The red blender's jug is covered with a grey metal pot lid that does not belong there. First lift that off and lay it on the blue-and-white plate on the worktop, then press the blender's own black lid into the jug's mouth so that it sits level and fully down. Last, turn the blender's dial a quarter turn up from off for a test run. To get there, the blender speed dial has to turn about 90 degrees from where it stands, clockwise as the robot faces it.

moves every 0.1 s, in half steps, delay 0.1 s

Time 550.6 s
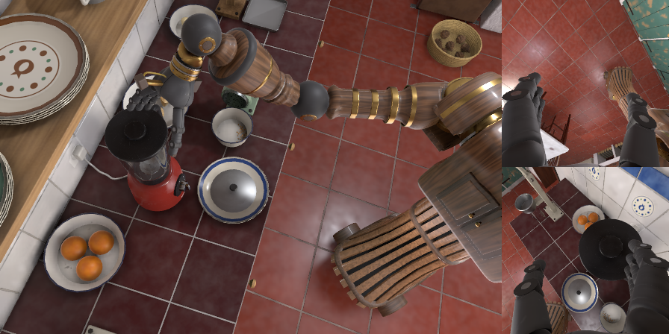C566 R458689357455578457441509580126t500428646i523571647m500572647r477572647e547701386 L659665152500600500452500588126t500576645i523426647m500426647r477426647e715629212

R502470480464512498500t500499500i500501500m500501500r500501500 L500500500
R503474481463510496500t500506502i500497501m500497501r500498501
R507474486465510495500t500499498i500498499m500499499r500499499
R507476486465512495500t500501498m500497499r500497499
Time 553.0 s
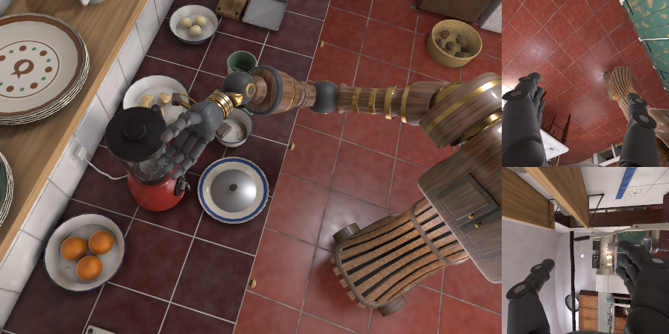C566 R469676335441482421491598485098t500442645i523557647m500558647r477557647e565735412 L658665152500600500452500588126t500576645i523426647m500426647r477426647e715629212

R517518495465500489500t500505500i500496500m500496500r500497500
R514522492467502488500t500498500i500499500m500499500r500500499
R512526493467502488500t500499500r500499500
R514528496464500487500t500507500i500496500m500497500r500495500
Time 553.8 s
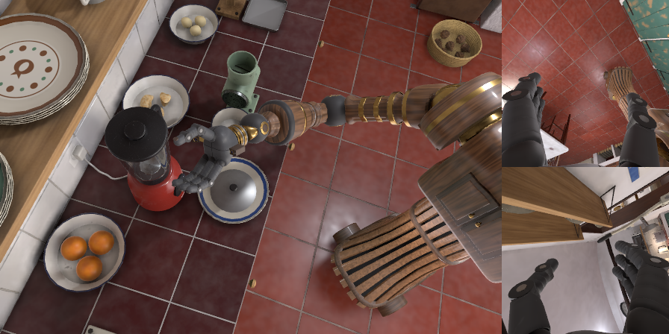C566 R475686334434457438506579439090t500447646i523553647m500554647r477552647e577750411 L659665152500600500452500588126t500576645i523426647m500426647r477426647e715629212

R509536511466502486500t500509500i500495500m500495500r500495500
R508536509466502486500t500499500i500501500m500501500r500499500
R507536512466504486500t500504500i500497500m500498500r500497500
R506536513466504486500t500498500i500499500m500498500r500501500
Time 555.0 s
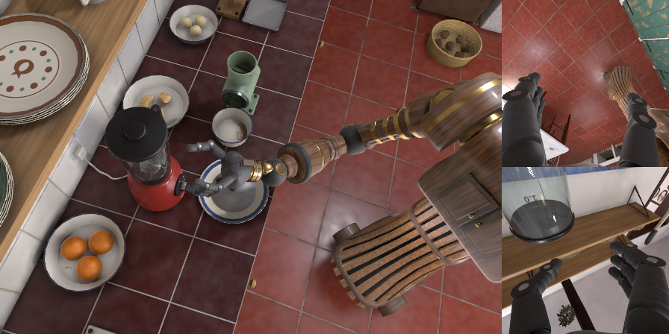C566 R478713344414451485514506401076t500454645i523545647m500547647r477545647e597769396 L658665152500600500452500588126t500576645i523426647m500426647r477426647e715629213

R502542514466504486500t500503500i500497500m500496500r500497500
R501544513466506486500t500504500i500497500r500496500
R500546511468506486500t500503500m500497500r500497500
R498548510468504486500t500505500i500497500m500497500r500497500 L502500499
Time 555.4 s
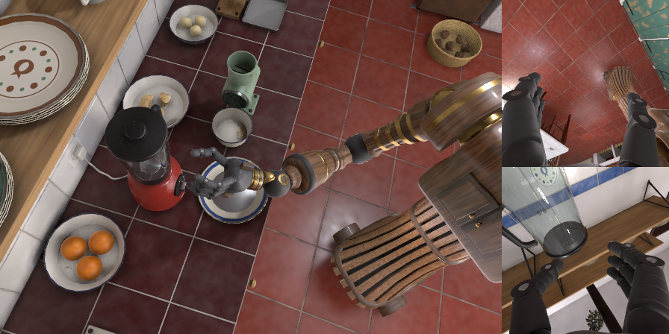C566 R479723347409458500510478403069t500456645i523541646m500543647r477542646e601772390 L659665152500600500452500588126t500576645i523426647m500426647r477426647e715629213

R498548510466504486500t500502500i500498500m500497500
R498548512466506486500t500504500i500498500r500498500
R500548511466506486500t500501500m500498500r500498500
R499548509466506486500t500504500i500498500r500498500 L501498502
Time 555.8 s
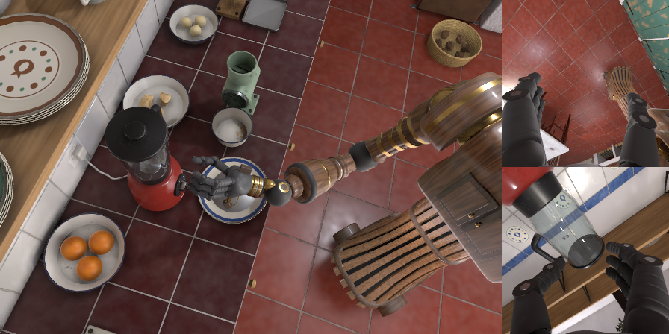C566 R478734350406469513502454412063t500460645i523539646m500540647r477540646e605774384 L659665152500600500452500588126t500576645i523426647m500426647r477426647e715629212

R498550505466506486500t500501500i500498500m500497500r500498500 L500500500
R497552503467506488500t500504500m500498500
R499552503467506488500t500501500i500498500m500497500r500497500
R500550504467506488500t500504500i500498500r500498500
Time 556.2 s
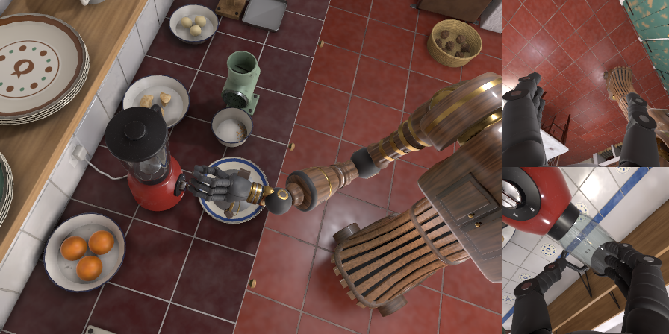C566 R477746351404483524494432427058t500462645i523538646m500538647r477538646e606775379 L659665152500600500452500588126t500576645i523426647m500426647r477426647e716629212

R502550504464508487500t500502500i500497500m500497500r500497500
R501550502464508487500t500504500i500498500
R501550502467508488500t500501500i500497500m500497500r500497500 L497500499
R501552502467508488500t500504500i500498500r500498500
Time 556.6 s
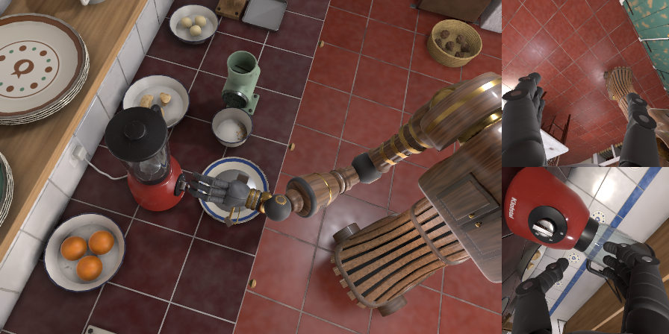C566 R478758352405499531483416448053t500465645i523535646m500535647r477535647e607775374 L659665152500600500452500588126t500576645i523426647m500426647r477426647e716629212

R502548499469508489500t500501500
R502542499472508490500t500500499
R502530499477506492500t500499500
R504518498485504496500 L505498502
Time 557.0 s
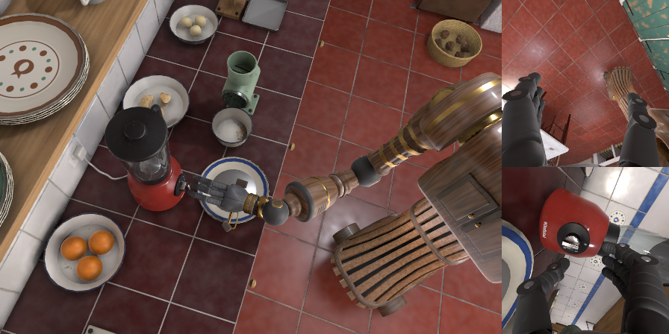C566 R478768352408514536474408469050t500466645i523534647m500533647r477534647e606775372 L658665151500600500452500588126t500576645i523426647m500426647r477426647e715629212

R504508500 L506498504
R500502500497502499500 L501498502
R496500502 L493500499
hold
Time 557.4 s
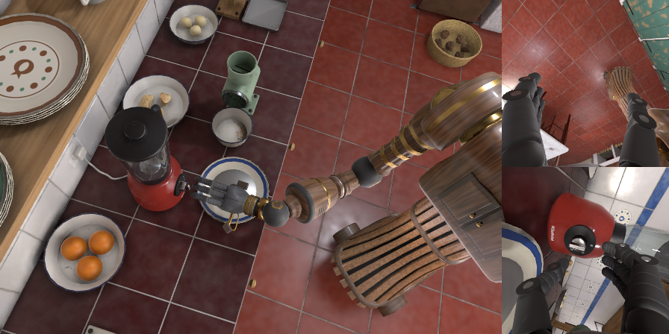C566 R478770351408517536473407475051t500465645i523534647m500533647r477534647e606774371 L660665152500600500452500588126t500576645i523426647m500426647r477426647e716629213

hold
hold
hold
R506496498
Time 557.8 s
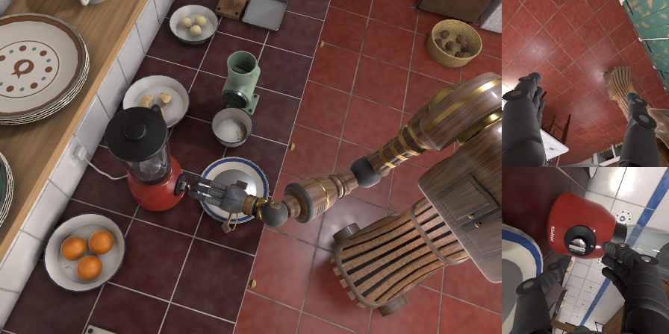C566 R478770352409517536472407475051t500465645i523534647m500533647r477534647e606774371 L658665152500600500452500588126t500576645i523426647m500426647r477426647e715629213

hold
hold
hold
R500498500
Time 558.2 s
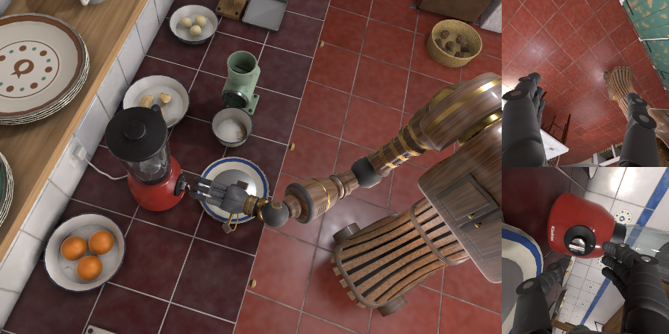C566 R478770351409517536472407475051t500465645i523534647m500533647r477534647e606774371 L658665152500600500452500588126t500576645i523426647m500426647r477426647e715629212

L503498503
R499502498502498499500t500504500i500498500m500498500r500498500
R494508502504498498500t500502500 L499500498
R487514506506498499500t500503500
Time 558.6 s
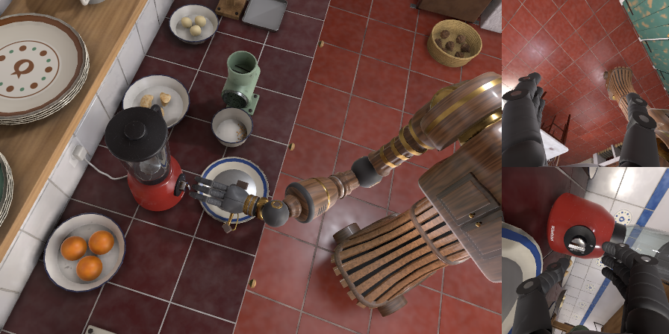C566 R478770352408517536472408474049t500466645i523533647m500533647r477533647e606774371 L659665152500600500452500588126t500576645i523426647m500426647r477426647e715629212

R482520508510498498500t500501500i500498500m500498500r500498500
R479522511509498496500t500503500 L501498502
R476520510509498496500t500501500i500498500r500498500
R476514510m500499500
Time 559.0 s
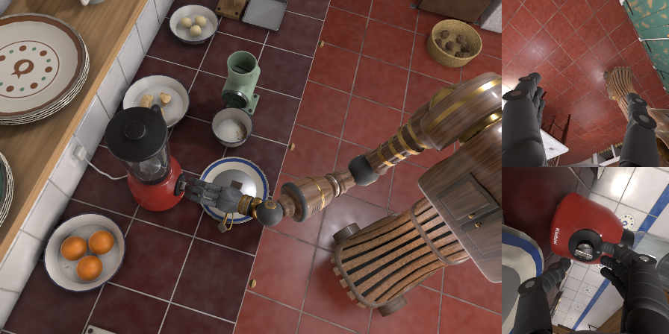C566 R474775353408517536471410467045t500468645i523531647m500531647r477531647e603774372 L659665152500600500452500588126t500576645i523426647m500426647r477426647e715629212

R478508510504500500500
R481504506
R485500505
R489498505
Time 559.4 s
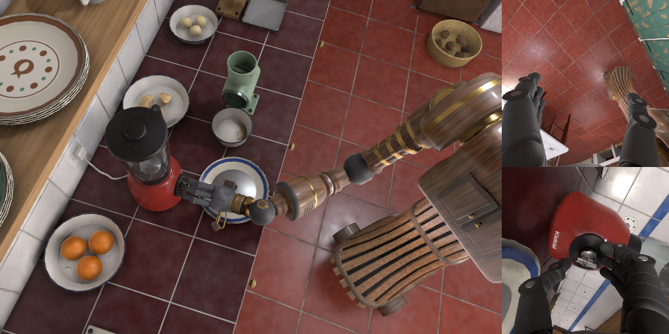C566 R469777355408516536471411464044t500468645i523530647m500530647r477530647e599772372 L659665152500600500452500588126t500576645i523426647m500426647r477426647e715629212

R494500502
R498500501
hold
R503496503t500504500i500497500m500496500r500497500 L505498502
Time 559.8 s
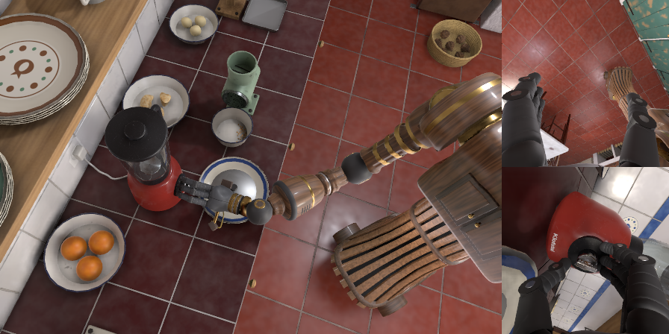C566 R467777355408516536471411464044t500468645i523530647m500530647r477530647e598771372 L659665152500600500452500588126t500576645i523426647m500426647r477426647e716629213

Rt500512500i500488500m500488500r500488500 L503498501
Rt500512500i500488500m500488500r500488500 L496500500
Rt500503500i500499500m500498500r500499500
Rt500507497i500499499m500496498r500499499
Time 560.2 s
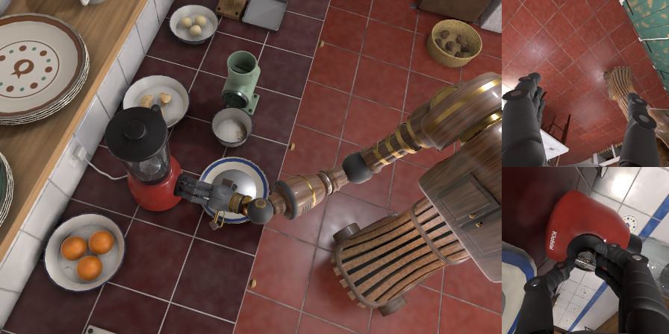C566 R468776355408516536471411464029t500477645i523521647m500523647r477521647e598771373 L659665152500600500452500588126t500576645i523426647m500426647r477426647e716629213

Rt500514494i500496498m500492497r500496498
Rt500520491i500490497m500488496r500490497 L501498502
R500500500494500501500t500520491i500491497m500486496r500491497
R499498498488500503500t500521491i500490497m500481495r500490497 L504500500
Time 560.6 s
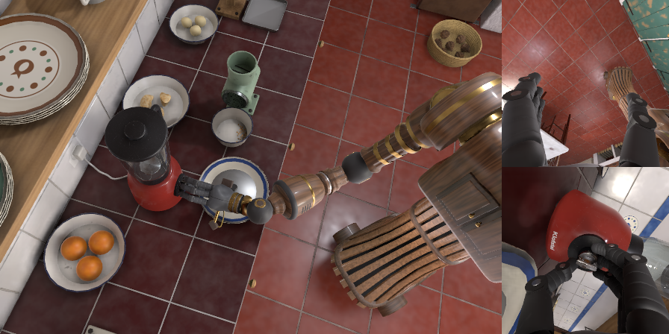C566 R468777356408516536471411465027t500481643i523516645m500525647r477516645e598771373 L658665152500600500452500588126t500576645i523426647m500426647r477426647e715629213

R500496496480500504500m500479494 L504500498
R499496498473502507500i500495499r500496499
R499496498467502510500t500519492r500499500
R499496498465502509500t500518493i500497500m500481495r500501501 L500500500
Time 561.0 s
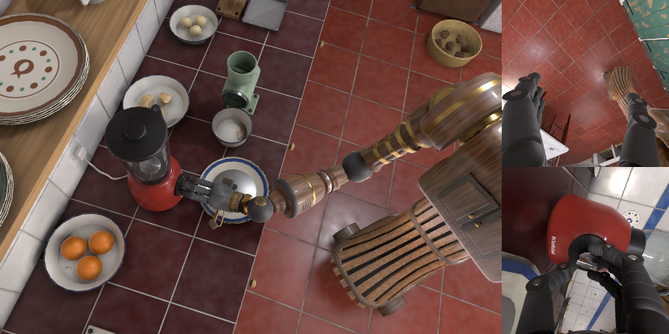C566 R468777355408518534475405481026t500482643i523513644m500525647r477509642e598771374 L659665152500600500452500588126t500576645i523426647m500426647r477426647e715629212

R499496498465502509500t500517494i500498500r500502501
R500496500465502509500t500515494
R499494503465502509500t500514494i500499499m500482495 L501498502
R498494501465502509500t500513495r500502501 L501498502
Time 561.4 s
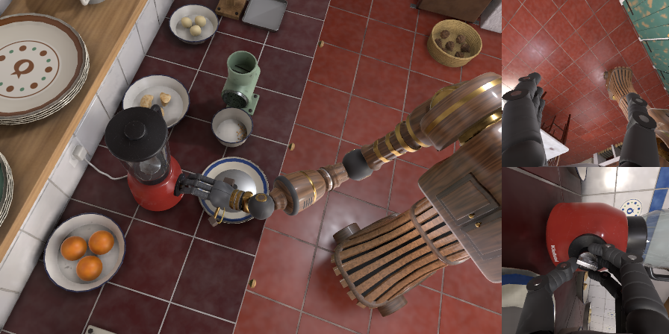C566 R468777355407520530481402507026t500481644i523513644m500525647r477510643e599772376 L658665152500600500452500588126t500576645i523426647m500426647r477426647e715629212

R498496501465502511500t500513495i500501500m500484496r500502501 L503500501
R500496500464502511500t500512496r500502501
R500494500463502510500
R498494501465502509500m500485496
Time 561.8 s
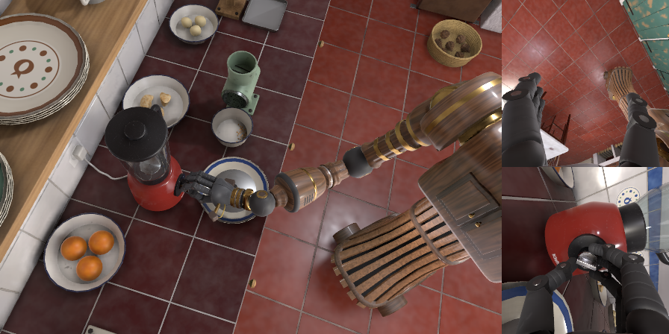C566 R468777355406521526489406533026t500481644i523514644m500525647r477512644e599772378 L659665152500600500452500588126t500576645i523426647m500426647r477426647e716629212

R498496501465502511500m500486496r500501500
R499496503465502511500
R499496503465502509500t500512495r500501500 L500498500
R499496503465502509500
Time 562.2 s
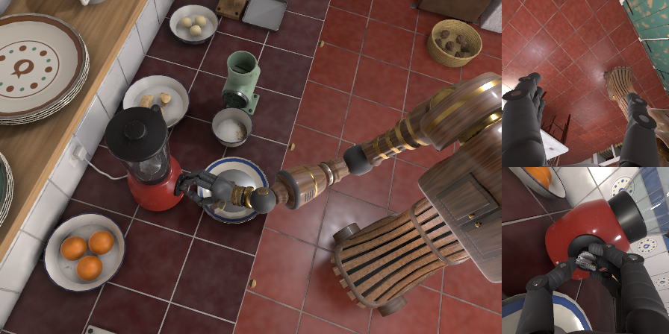C566 R468777355405520522496418557027t500480645i523514644m500524647r477513644e600772380 L659665152500600500452500588126t500576645i523426647m500426647r477426647e715629212

R499496503465502511500
R499494503465502511500
R499494503465502509500
R499496503466502508500
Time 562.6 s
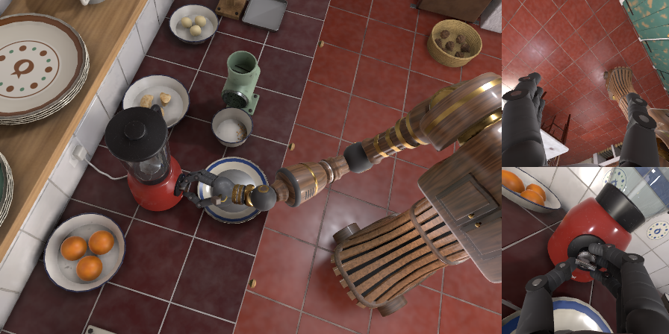C566 R468777355404519519502436577027t500480644i523514644m500524647r477513644e600773382 L658665152500600500452500588126t500576645i523426647m500426647r477426647e715629212

R500496504467502510500t500514495i500499500
R501494502467502510500t500515495i500498500m500485496r500498500
R499494503477502508500 L500500500
R500496504485502505500 L500500500
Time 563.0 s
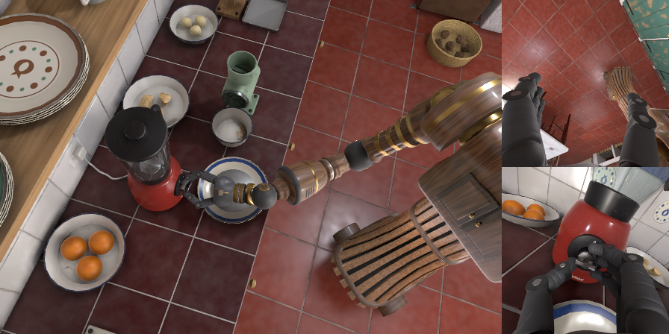C566 R468777355403517516506455589027t500480644i523514644m500524647r477513644e601773384 L659665152500600500452500588126t500576645i523426647m500426647r477426647e716629213

Rt500515495m500486496
Rt500514495r500501500 L501498502
Rt500513495m500487497 L502498504
Ri500501500
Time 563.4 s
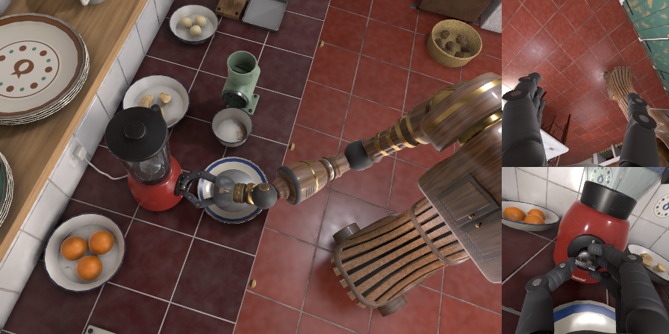C566 R468777355403516515508462592026t500479645i523513644m500523647r477512644e601773384 L658665152500600500452500588126t500576645i523426647m500426647r477426647e715629213

Rt500510497m500490498
R498496501t500504499i500501500m500496499 L504498500
Rt500499500m500501500
Rt500498500i500502500m500502500r500502500
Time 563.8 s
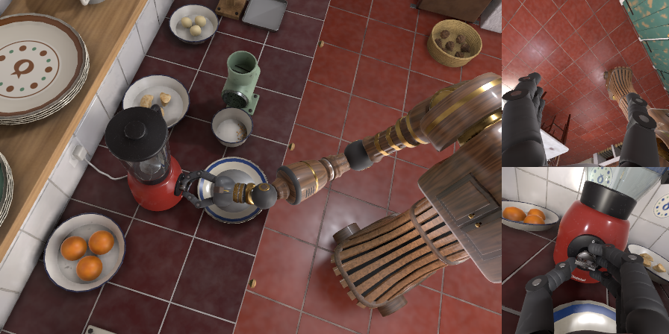C566 R468777355403516515508461592028t500479645i523514644m500524647r477513644e601773384 L659665152500600500452500588126t500576645i523426647m500426647r477426647e715629213

Rt500497500i500503500m500503500r500503500 L501500502
Rt500497499i500504500m500504499r500505500
R501498502t500494499i500510501m500505499r500511501 L503498501
R499500498t500494500i500510502m500502500r500511502 L503498501
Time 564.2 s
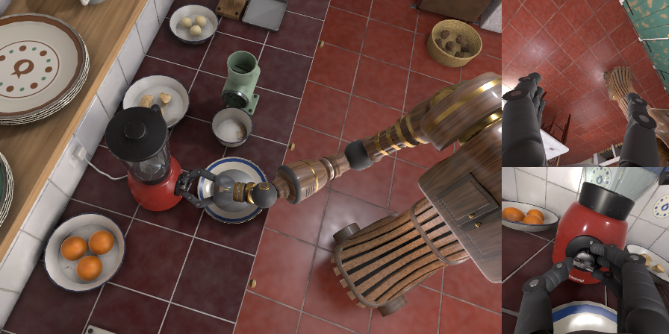C566 R468777356403516516508461592036t500474645i523517644m500527647r477516644e601773385 L658665152500600500452500588126t500576645i523426647m500426647r477426647e715629212

Rt500494500i500509502r500509502 L503500501
Rt500498500m500499500r500506501
Rt500498500i500505500m500501499r500506500
R506498499i500504500r500504500
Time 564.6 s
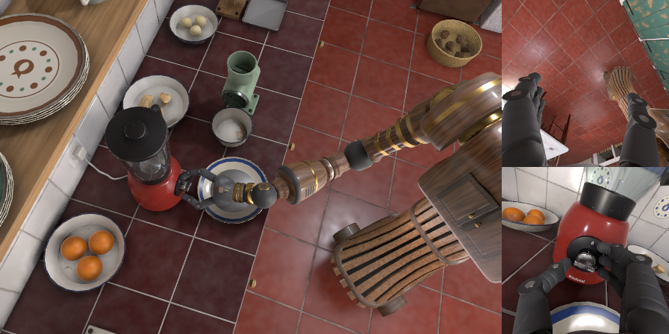C566 R467777355403516515508461592042t500469645i523527647m500529647r477527646e601773384 L659665152500600500452500588126t500576645i523426647m500426647r477426647e716629212

R513496499t500497500i500505500m500504500r500505500
R524492496t500497500i500504500
R536486493t500497500i500504500m500504500r500504500 L500498500
R547470488t500496500i500504500m500504500r500504500
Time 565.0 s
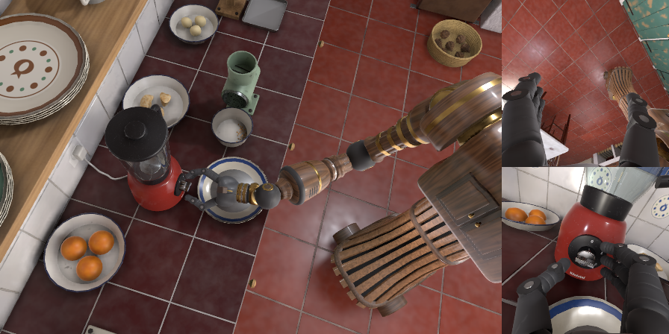C566 R471776354403516515508461592048t500467645i523532646m500532646r477532646e603773385 L658665152500600500452500588126t500576645i523426647m500426647r477426647e715629212

R561454485
R562442486t500495500i500505500m500505500r500505500
R552444490i500503500m500503500r500503500 L498500501
R534460492t500494500i500506500m500505500r500505500 L496500500
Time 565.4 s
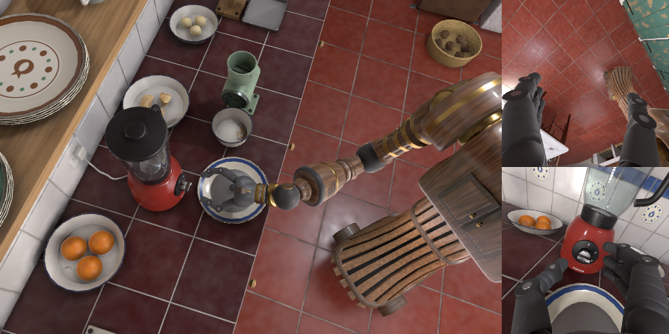C566 R483767351403516515508461592054t500464645i523535646m500535646r477535646e612776384 L659665152500600500452500588126t500576645i523426647m500426647r477426647e716629213

R519474494i500504500 L496500500
R510486498
hold
hold
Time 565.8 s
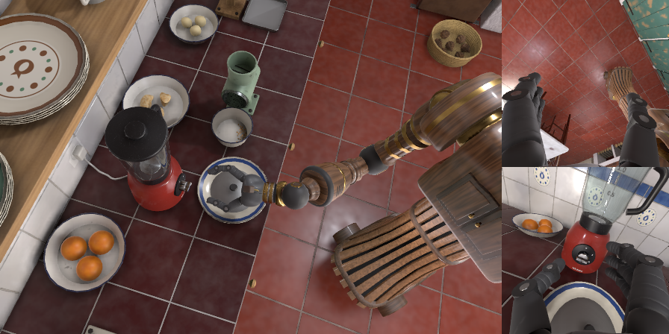C566 R488760350403516515508461592064t500459645i523540646m500540646r477540646e615777383 L658665152500600500452500588126t500576645i523426647m500426647r477426647e715629213

hold
R501500497
hold
hold
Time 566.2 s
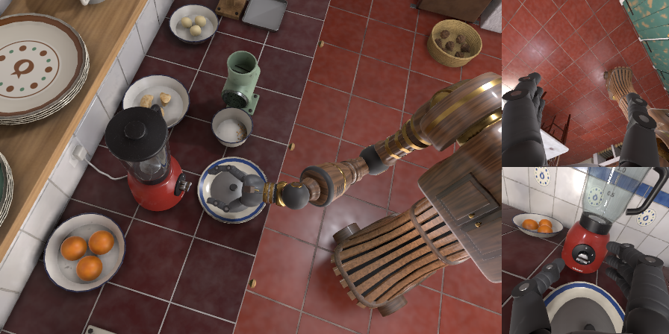C566 R488760350403516515508461592064t500458645i523540646m500540646r477540646e615777383 L659665152500600500452500588126t500576645i523426647m500426647r477426647e715629213

hold
R501498502 L503498501
hold
R499500498
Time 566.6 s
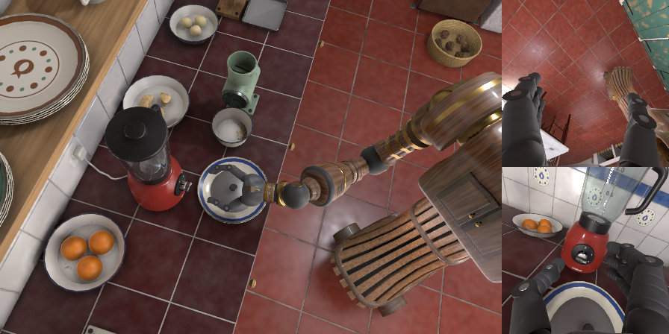C566 R488760350403516516508461592064t500458645i523540646m500540646r477540646e615777383 L659665152500600500452500588126t500576645i523426647m500426647r477426647e715629212

L502500499
hold
hold
hold
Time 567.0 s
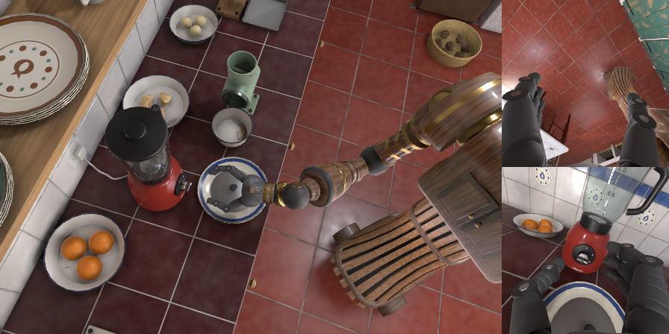C566 R488760350403516515508461592064t500458645i523540646m500540646r477540646e615777383 L659665152500600500452500588126t500576645i523426647m500426647r477426647e716629212

hold
L496500502
hold
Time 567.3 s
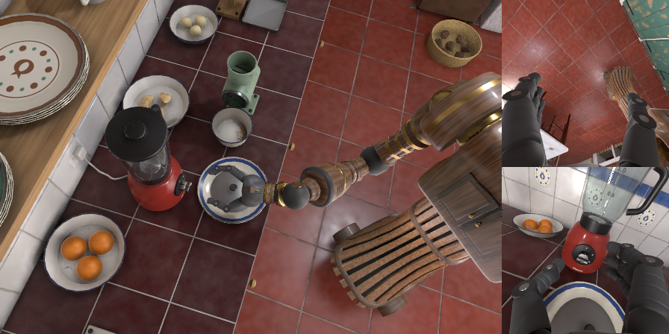C566 R488760350403516515508461592064t500458645i523540646m500540646r477540646e615777383 L659665152500600500452500588126t500576645i523426647m500426647r477426647e716629212

hold
R500498500
hold
L504498500
R501500502 L497498499
R498502501 L493500499
hold
hold
hold
hold
hold
R499500498
hold
R502498499
L503498503
R501498497
L499500498
hold
hold
hold
hold
hold
hold
hold
hold
R502500504
hold
hold
hold
hold
hold
hold
hold
L503498503
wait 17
R503498501 L503498501
hold
L502500499
hold
hold
R500498500
hold
hold
hold
hold
hold
hold
hold
hold
hold
hold
hold
L503498503
R502498504
R499502503 L494500501
hold
hold
hold
L504498500
hold
R499498498 L503500501
hold
hold
hold
hold
L500498500
hold
hold
R501500497
hold
R499500498
hold
hold
hold
hold
L498500501
hold
hold
hold
hold
R503498501
R499500503 L498500501
hold
R498500501
L500498500
L503498501
hold
hold
hold
hold
hold
R503498501 L505498502
hold
hold
R498500496
L502500499
hold
hold
R501498502
R501500502 L496500502
hold
hold
L502498499
hold
hold
hold
R501498502 L503498503
R499500503 L498500501
L496500500
L496500500
hold
hold
hold
hold
L504500500
hold
R502496499
L503498501
R499500498 L500498500
hold
L500500500
done
